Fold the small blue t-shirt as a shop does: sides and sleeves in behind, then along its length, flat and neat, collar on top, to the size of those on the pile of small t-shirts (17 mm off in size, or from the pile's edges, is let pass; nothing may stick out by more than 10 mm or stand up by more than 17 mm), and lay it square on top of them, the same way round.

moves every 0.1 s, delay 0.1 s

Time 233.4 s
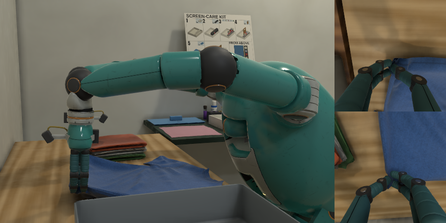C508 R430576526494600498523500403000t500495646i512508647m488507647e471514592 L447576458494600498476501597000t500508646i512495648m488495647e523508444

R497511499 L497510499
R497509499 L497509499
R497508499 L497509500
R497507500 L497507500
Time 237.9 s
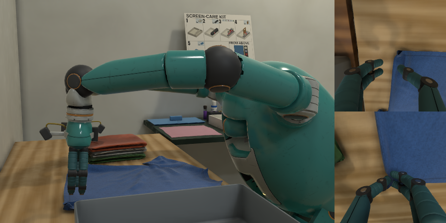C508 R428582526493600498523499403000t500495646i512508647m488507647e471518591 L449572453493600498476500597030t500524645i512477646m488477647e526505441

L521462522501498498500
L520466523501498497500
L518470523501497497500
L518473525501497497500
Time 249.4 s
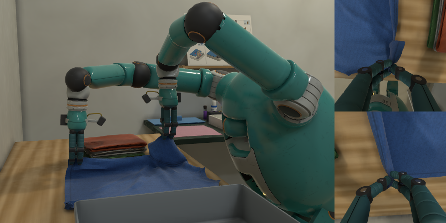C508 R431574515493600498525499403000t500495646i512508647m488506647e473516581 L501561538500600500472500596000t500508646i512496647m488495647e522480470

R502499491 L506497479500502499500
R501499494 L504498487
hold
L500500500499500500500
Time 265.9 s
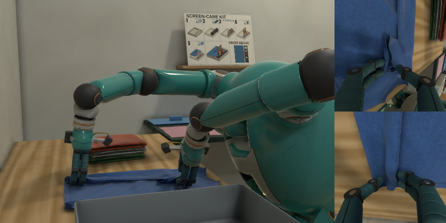C508 R435583501484599505526509404026t500478645i512521646m488521646e480521564 L511581501481579559492439579023t500520645i512481646m488481647e569508415

R500500500495499496500 L501498495496500499500
R500500499496500498500 L502498492496500498500
R501500496498500499500 L504499490496500498500e505494501
R502500493499500500500e503498494 L504498488496500499500
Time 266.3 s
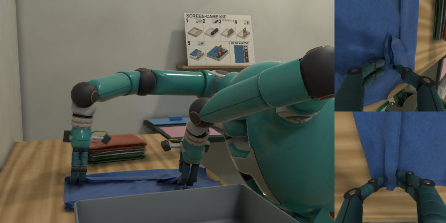C508 R435584501487599499527502404026t500478645i512521646m488521646e478521567 L512581498483582554490444582023t500521645i512481646m488481647e570507416

R504500490 L503498488495500499500
R505500487499500500500 L502498491495500498500
R504501487499500500500 L500498494495500498500
R504501487 L498495497493499497500
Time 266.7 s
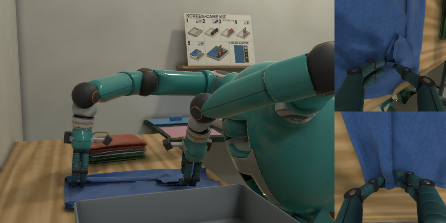C508 R437584496487599498527501404026t500478645i512521646m488521646e481522562 L513580494485586548489450586023t500521645i512481646m488481647e571505416

R504500487499500500500 L496491499490499497500
R504500488 L494488500488499496500
R504500489499500501500 L493485499488498496500
R505494491499500500500 L492483499488498495500
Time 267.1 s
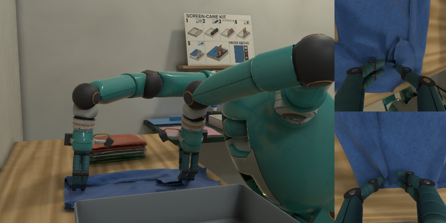C508 R438584490487599497527500404026t500478645i512521646m488521646e485523556 L510575493489594533485465593023t500521645i512481646m488481647e564501419

R507487494 L491483499488498495500
R509480497500500499500 L490483501490498496500
R511475500 L489483502492498497500
R512473502501500498500 L489483504492498497500
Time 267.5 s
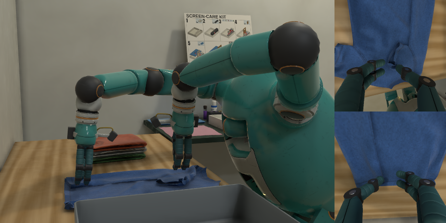C508 R442576489488599496527500404026t500478645i512521646m488521646e485518557 L506568492494598519481481596023t500521645i512481646m488481647e555495424

R513474503501500496500 L487482507492498497500
R513474504501500496500 L485481510492498498500e478482521
R515473506502500496500 L484481511492498498500e477482524
R518472506502499496500 L483480512493498497500e477484525
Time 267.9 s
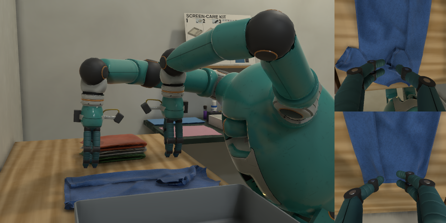C508 R448564490493600498527500404026t500478645i512521646m488521646e484512559 L500560496497600506477493597023t500521645i512481646m488481647e546488433

R518473506501500497500 L483481512493498497500
R511483504500500498500 L489488508
L496496504
L500500500500499500500
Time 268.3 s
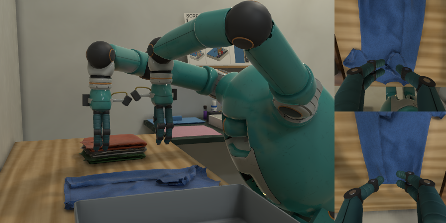C508 R453557492496600499527500404026t500478645i512521646m488521646e484507562 L496555499500600500475500597023t500521645i512481646m488481647e540485440

L500500499
R500500500
hold
B500504500
B500511500
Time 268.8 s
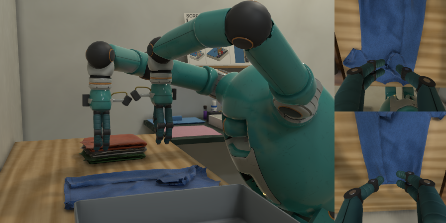C508 R453557492497600499527500404026t500478645i512521646m488521646e484508561 L496555499500600500474500597023t500521645i512481646m488481647e540485439

B501518500
R501500498501500500500 B501524501
B501529501
B502532501
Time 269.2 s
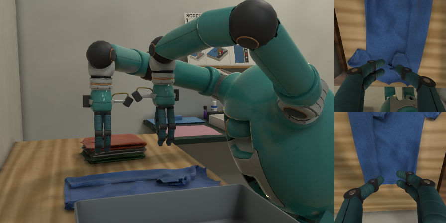C508 R456557484497600499527500404026t500478645i512521646m488521646e487508551 L498555491500600500474500597023t500521645i512481646m488481647e542485430

B502533501
B501533501
B501530501
B501526501
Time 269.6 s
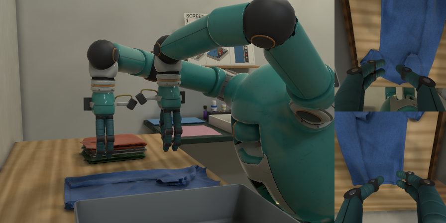C508 R459557470497600499527500404026t500478645i512521646m488521646e490508537 L502555477500600500474500597023t500521645i512481646m488481647e546485416

B501520500
B501514500
hold
hold
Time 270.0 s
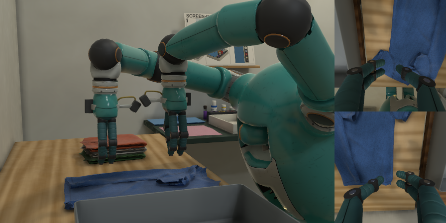C508 R462557462497600499528500404026t500478645i512521646m488521646e492508531 L504555469500600500474500597023t500521645i512481646m488481647e548485410

hold
hold
hold
hold
